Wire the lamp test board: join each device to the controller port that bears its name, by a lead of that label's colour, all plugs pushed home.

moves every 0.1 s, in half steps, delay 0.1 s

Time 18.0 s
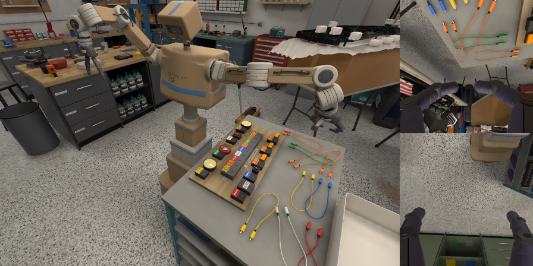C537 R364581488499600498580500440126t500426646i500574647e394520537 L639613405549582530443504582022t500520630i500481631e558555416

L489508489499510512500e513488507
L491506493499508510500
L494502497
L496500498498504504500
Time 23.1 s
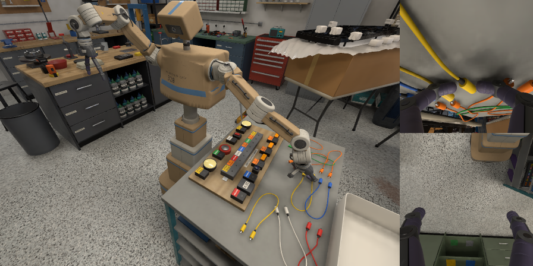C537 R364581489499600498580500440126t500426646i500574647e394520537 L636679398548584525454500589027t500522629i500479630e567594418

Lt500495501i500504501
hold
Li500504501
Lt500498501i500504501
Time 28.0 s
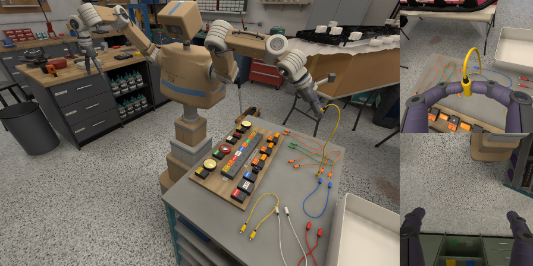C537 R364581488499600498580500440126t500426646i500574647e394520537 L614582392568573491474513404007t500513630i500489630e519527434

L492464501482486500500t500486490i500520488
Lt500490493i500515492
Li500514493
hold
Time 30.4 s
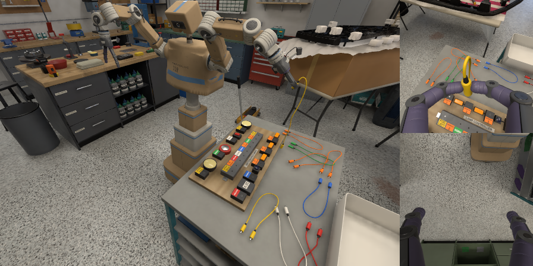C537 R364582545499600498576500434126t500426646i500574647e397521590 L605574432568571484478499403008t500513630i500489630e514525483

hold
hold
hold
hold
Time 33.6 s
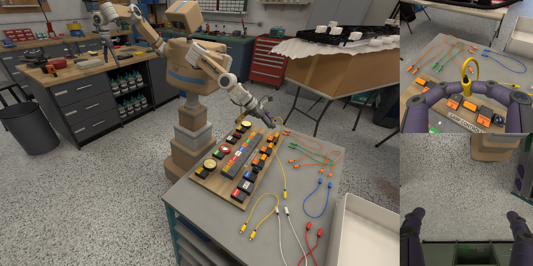C537 R365581544498600499576500434126t500426646i500574647e398520591 L589618423579560488483502401007t500513630i500489630e498553472

L505550608502500484500e450556525
L506556602502498484500t500481485i500527480e460566520
L505568592502498484500t500483487i500524483
L504584582503500486500t500486490i500520488
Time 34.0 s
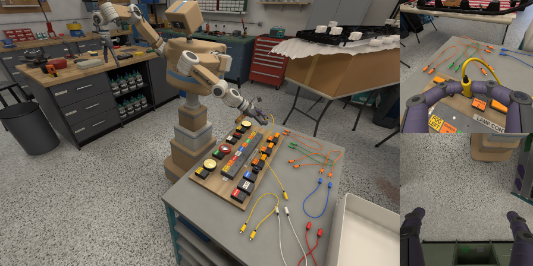C537 R364581545499600498576500434126t500426646i500574647e398520591 L590629445585551488483505402007t500513630i500489630e488564477

L504596562501500488500t500490493i500514493
L502600542501498490500
L502586524e503578512
L501564514500500498500e509550505
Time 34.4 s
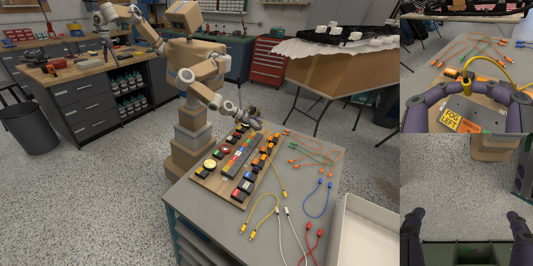C537 R364581545498600498576500434126t500426646i500574647e398520591 L591648458590542489484508402008t500513630i500489630e483587482

L501536506t500489492i500515491
Lt500490493i500514493
hold
hold
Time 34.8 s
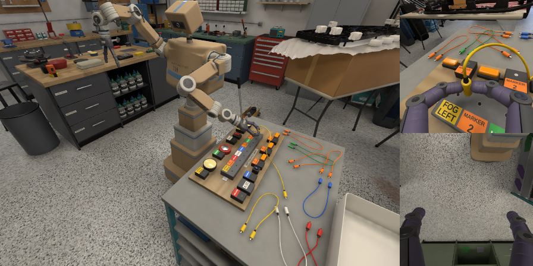C537 R365581544499600498575500434126t500426646i500574647e397520591 L591657460590541489484508402008t500513630i500489630e485595482

hold
hold
L502496500
hold
hold
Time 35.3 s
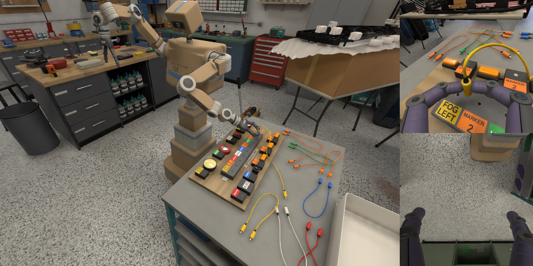C537 R364581545499600498576500434126t500426646i500574647e397520591 L591657460590541489484508402008t500513630i500489631e485594482

hold
L491500487500500498500
L483502476500500496500
L486500479500500496500
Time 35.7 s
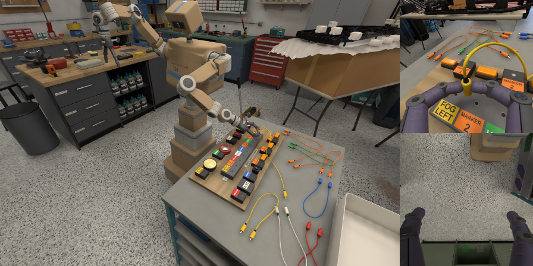C537 R364581545498600498576500434126t500426646i500574647e397520591 L589657457591540489484508402008t500513630i500489631e484594483

L495498494
hold
hold
hold
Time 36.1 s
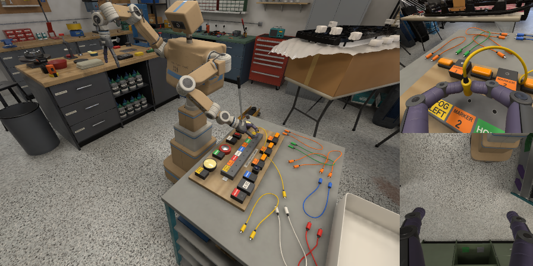C537 R364581545498600498576500434126t500426646i500574647e397520591 L589657456591539489484508402008t500513630i500489631e484594483

hold
L502500502
hold
hold
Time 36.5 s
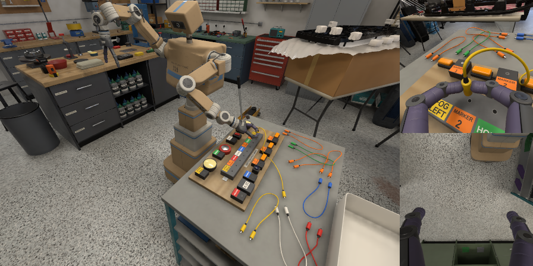C537 R364581545499600498576500434126t500426646i500574647e397520591 L589657456591539489484508402008t500513630i500489631e484595483

hold
L500500504
L500504504
L498508502498500500500
L500510502
L500510502
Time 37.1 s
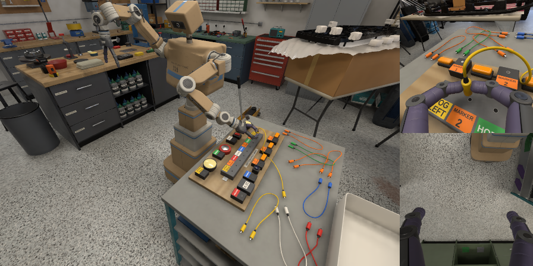C537 R364581545499600498576500434126t500426646i500574647e397520591 L589658456591539489484508402008t500513630i500489631e484596483

L500510504
L500508502
L500506502
L502504502
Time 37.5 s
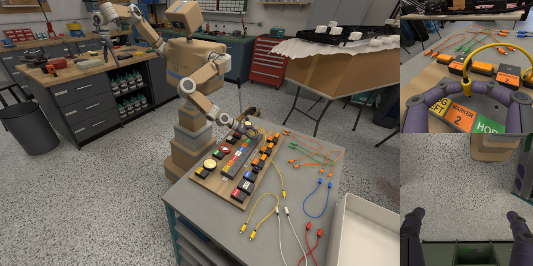C537 R364581545499600498576500434126t500426646i500574647e397520591 L589661456591539489484508402008t500513630i500489631e485597483

L502502502
L502502502
L502504502
L502506502
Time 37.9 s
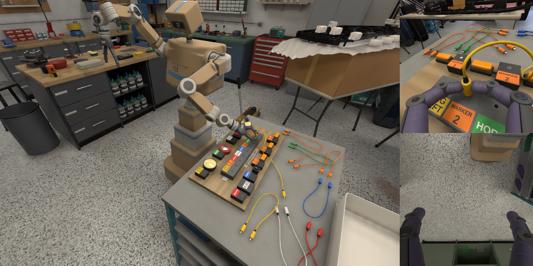C537 R364581544499600498576500434126t500426646i500574647e397520591 L589662456591539489484508402008t500513630i500489631e485598483

L500506502
L500506502500500502500t500488492i500517490
L502506502t500486490i500520487
L502508502t500484488i500523484
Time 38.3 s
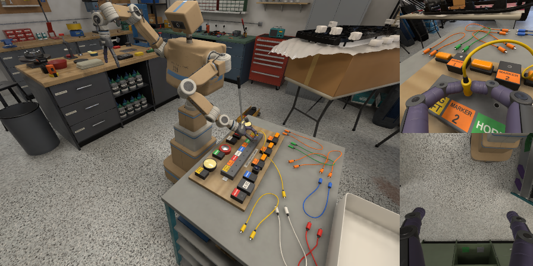C537 R364581545499600498576500434126t500426646i500574647e397520591 L589663456591539489484507401008t500513630i500489631e485599483

L502510502t500482486i500525482
L500510502t500481485i500527480
L500498502t500480484i500528478
hold
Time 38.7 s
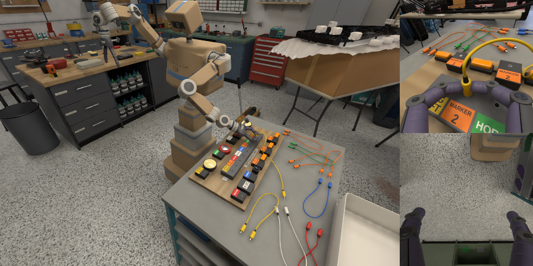C537 R364582545499600498576500434126t500426646i500574647e397520591 L589664456591539489485507401007t500513629i500489630e486599483

hold
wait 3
L500496504
L500500504
L500504504
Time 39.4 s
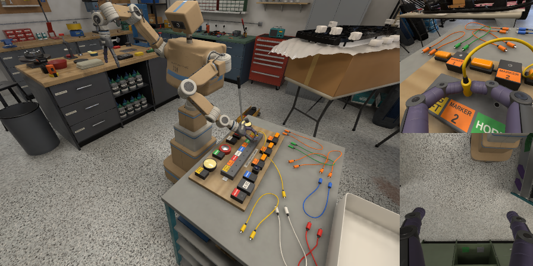C537 R365581544498600498576500434126t500426646i500574647e397520591 L589664456591540489484508402007t500513629i500489630e486599483

L500506504
L500510504
L500514504
L500516504
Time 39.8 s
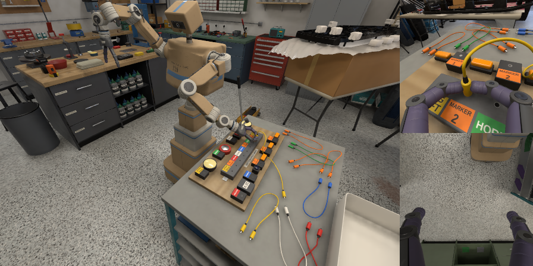C537 R364581545499600498576500434126t500426646i500574647e397520591 L589664456591539488484507401007t500513629i500489630e486600483

L500516504
L500518504
L502522504t500481486i500529477
L502524504
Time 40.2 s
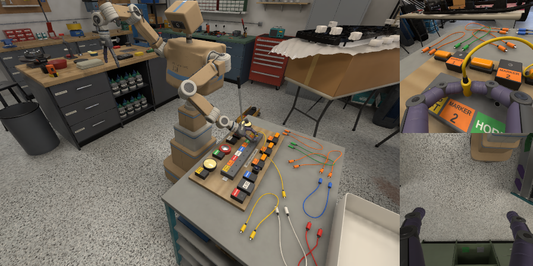C537 R364582545499600498576500434126t500426646i500574647e397520591 L589664456591539488485507401007t500513629i500489630e486601483

L500528504
L504500500500500500500
L504500500
hold
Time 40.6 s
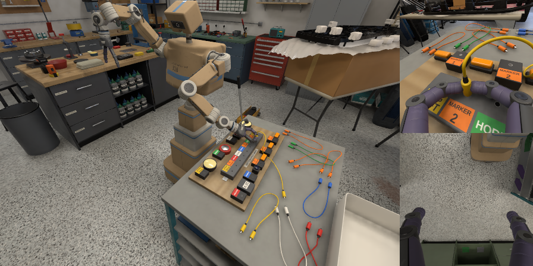C537 R364582545499600498576500434126t500426646i500574647e398520591 L589664456591539488485507401007t500513629i500489630e486601483

hold
hold
hold
L502498500
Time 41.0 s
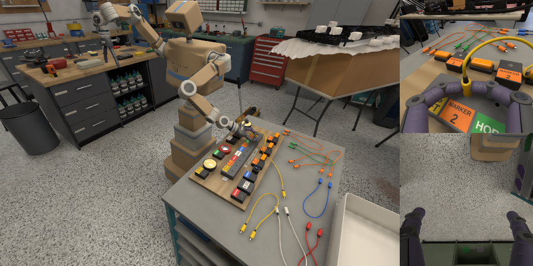C537 R364582545499600498576500434126t500426646i500574647e397520591 L589664456592538488485507401007t500513629i500489629e486601484

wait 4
L502498502
hold
hold
hold
Lt500483488i500527480
Lt500486491i500522485e505488487
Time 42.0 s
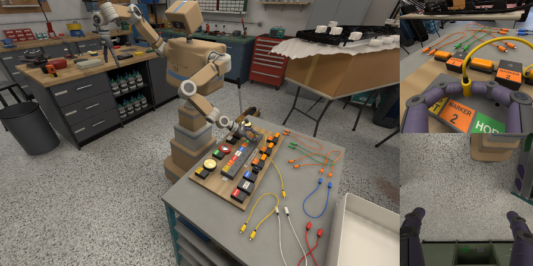C537 R364581545499600498576500434126t500426646i500574647e397520591 L589664456592538488485507401007t500513629i500489630e486601484

Lt500489494i500517490e510480479
Lt500494497i500511495
L504502500t500499499i500503499
Lt500501500i500499500
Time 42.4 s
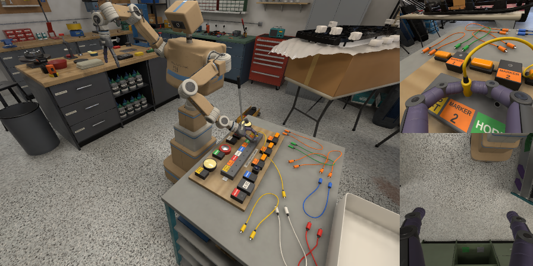C537 R364581545499600498575500434126t500426646i500574647e397520591 L589664456592538488485507401008t500513630i500489630e487598481

Lt500503500i500497500
L504502500t500507500i500493500
L504502500t500507500i500493500
Lt500503500i500494500
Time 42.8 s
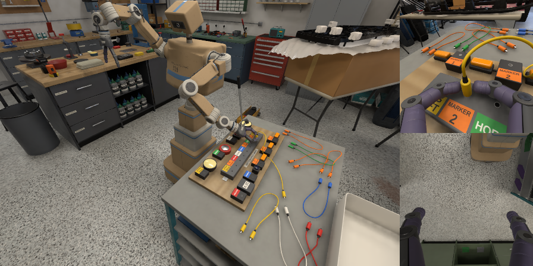C537 R364581545499600498576500434126t500426646i500574647e397520591 L589665456592538488485507401018t500519630i500484630e487599481

Li500498500
hold
hold
L498496502e495506509
L496496502
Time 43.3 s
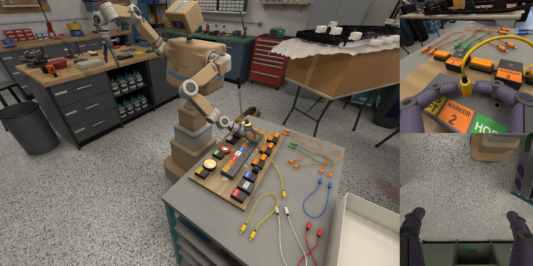C537 R364581545499600498576500434126t500426646i500574647e397520591 L589665456592538488485507401023t500520630i500481630e487599482

L490492503
L476480504
L462466506
L451446509
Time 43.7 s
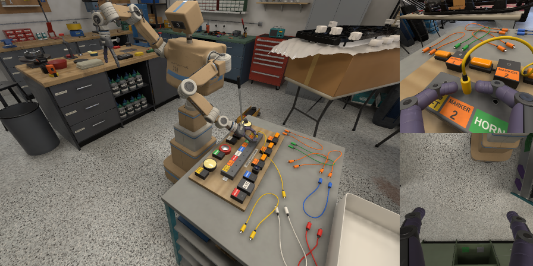C537 R365581544498600498576500434126t500426646i500574647e397520591 L587663456592538488485507401023t500520630i500481630e485598483

L451428509e464422524
L460410506e473402515
L478402504e492396503
L492400503e502396500
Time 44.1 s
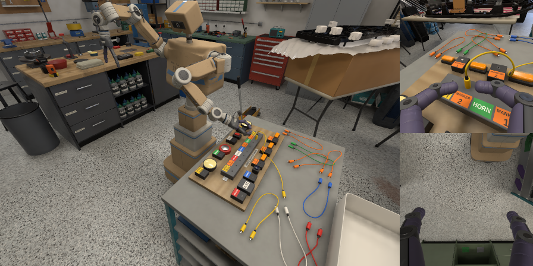C537 R364582545499600498576500434126t500426646i500574647e397520591 L577650457591539488484507401023t500520630i500481630e478583488

L500400502e507396505
L504402502e515402509
L504410502e517408512
L502430502e517428512
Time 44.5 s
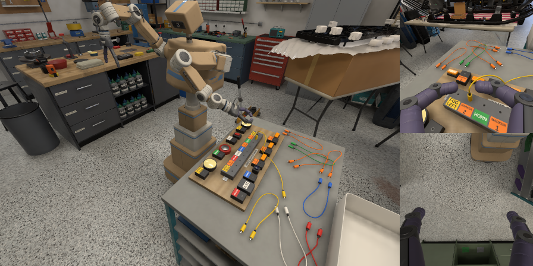C537 R364582545499600498576500434126t500426646i500574647e397520591 L576629457591539488484507401023t500520630i500481630e480561489

L502450502e511454511
L502476502
hold
hold
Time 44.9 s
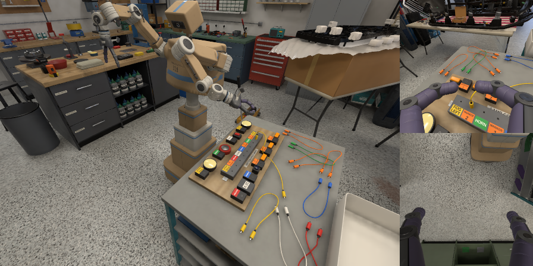C537 R364581545499600498575500434126t500426646i500574647e397520591 L576619458591539488485507401023t500520630i500481630e482549491

hold
B501501500
B506504500
B513508501
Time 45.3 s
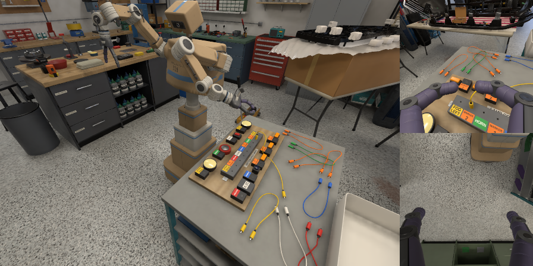C537 R364581545499600498576500434126t500426646i500574647e397520591 L576619457592538488485507401023t500520630i500481630e482550491

B520513502
R502500496 L502500496 B527518502
B534522502
B539525502
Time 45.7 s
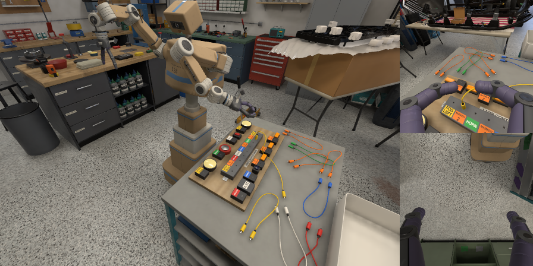C537 R363582533499600498576500435126t500426646i500574647e395520577 L575619447592538489485507401023t500520630i500481630e481550477

B542528503
B542528503
B543529503
B542528503
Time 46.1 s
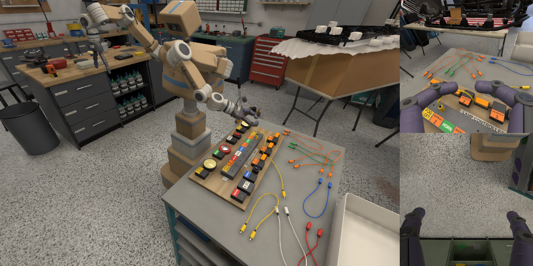C537 R361582514499600498576500435126t500426646i500574647e393520561 L574619429592538489486507401023t500520630i500481630e479550462

B538525503
B534522502
B528518502
B522514502
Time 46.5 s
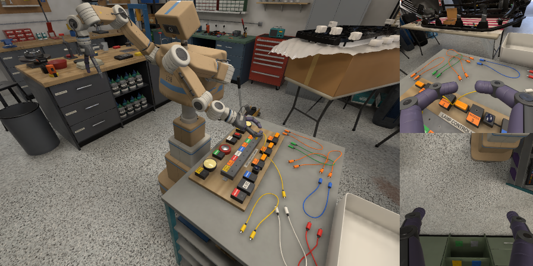C537 R359582493498600499577500436126t500426646i500574647e391520541 L572619410592538490487507401023t500520630i500481630e478550443

B514509501
hold
hold
hold
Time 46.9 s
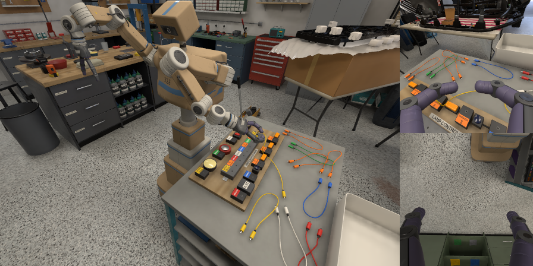C537 R358581486498600499577500436126t500426646i500574647e390520534 L572619404592538491487507401023t500520630i500481630e477550435

hold
hold
hold
hold
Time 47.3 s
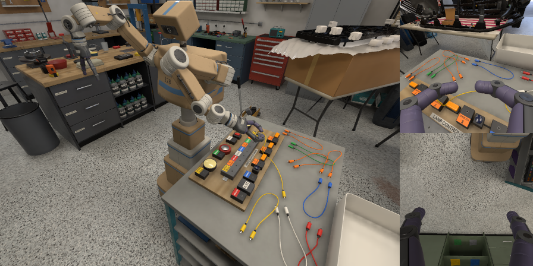C537 R358582486499600498577500436126t500426646i500574647e390520534 L572619404592538490487507401023t500520630i500481630e477550435

hold
L512496479487498509500
L521496452474498521500
L529496435461494532500
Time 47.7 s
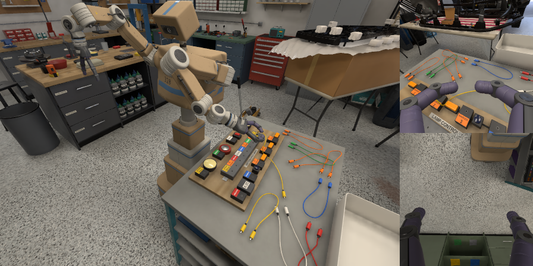C537 R358582487499600498577500436126t500426646i500574647e390520534 L572619402591540490487503401023t500520630i500481630e478549434

L533494426454492539500e559452468
L533494428452488543500e559458472
L529494433452488545500e566460475
L528498437454484545500e582454476
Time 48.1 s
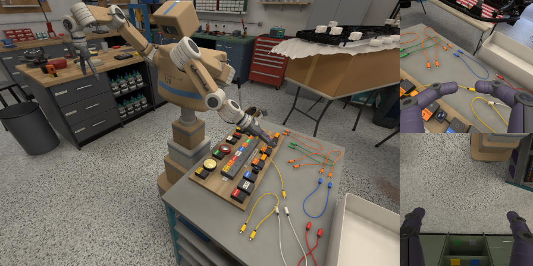C537 R358581486499600498577500436126t500426646i500574647e390520534 L578619387579558480497471404023t500520630i500481630e490540428

L528502439459482546500
L528512441461480550500
L527522447463478552500
L523532453465476554500
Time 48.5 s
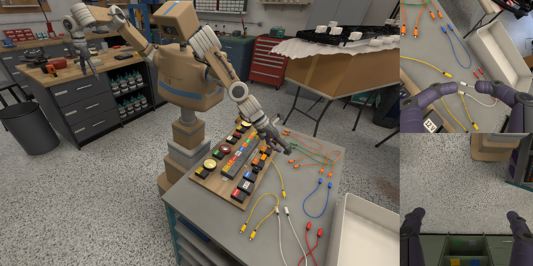C537 R358582486499600498577500436126t500426646i500574647e390520534 L584620374561574470523447418023t500520630i500481630e510530423

L518540460469476553500
R500500504 L515550470471474553500e625504487
L512558479475472555500
L509562487480472556500
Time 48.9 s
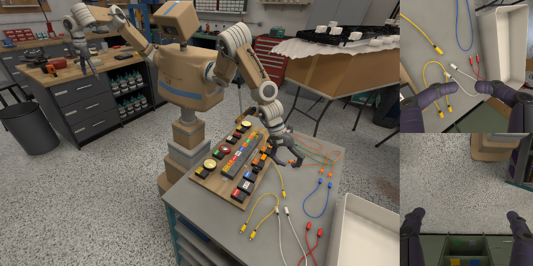C537 R359582486499600498577500436126t500426646i500574647e390520534 L587630364537584461557446438023t500520630i500481630e535528419

L507568493484470558500
L506572497488470558500e602560492
L506578499490470557500e596574492
L506584499494472555500e586590491
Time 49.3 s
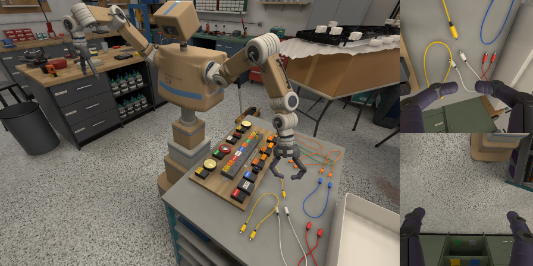C537 R359582486499600498577500436126t500426646i500574647e390520534 L588644362510589456586470459023t500520630i500481630e559536418

L504586502497474549500
L504574502499484530500
L502552500
L500526502
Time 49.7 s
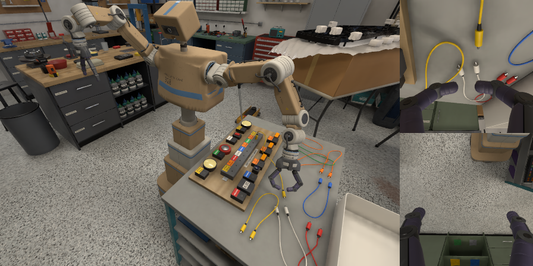C537 R359582486499600498577500436126t500426646i500574647e390520533 L589662361489588453597500476023t500520630i500481630e575554418

L498506504
hold
hold
hold
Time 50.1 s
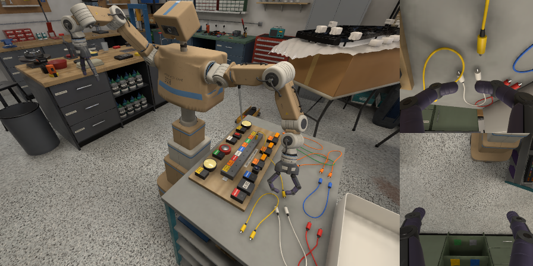C537 R358582486499600498577500436126t500426646i500574647e390520533 L589666361488588453597500476023t500520630i500481630e576558417

hold
L498496502
hold
hold
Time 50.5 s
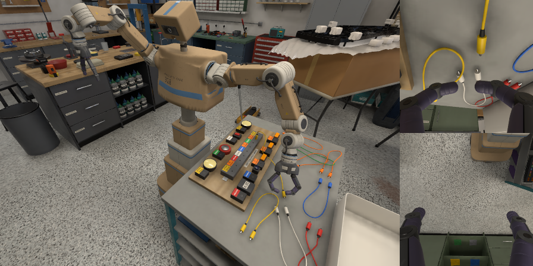C537 R359582486498600498577500436126t500426646i500574647e390520533 L589666361489588453597500476023t500520630i500481630e576558417

hold
L518494520500498500500
L536494537
L542496542498496502500
L538498538
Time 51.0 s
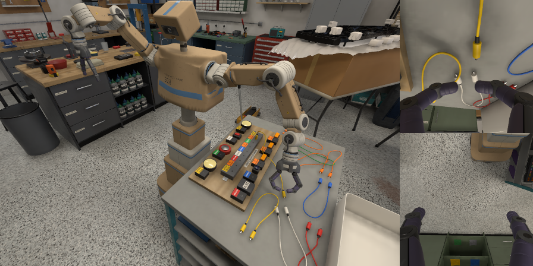C537 R359582486499600498577500436126t500426646i500574647e390520533 L592666364489588453597500477023t500520630i500481630e577557418

L523498524
L507496509
hold
hold
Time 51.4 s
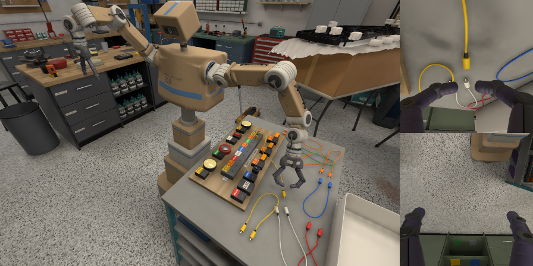C537 R359582486499600498577500436126t500426646i500574647e390521533 L597666369489587452598500478023t500520630i500481630e579558419

L500518504
L500540504
L500548504502500498500
L500544504
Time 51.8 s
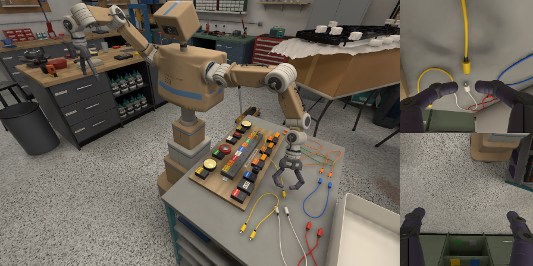C537 R358582486499600498577500436126t500426646i500574647e390520533 L597670369489587452598500478023t500520630i500481630e581562420

L500538504
L500528504
L500514502
hold
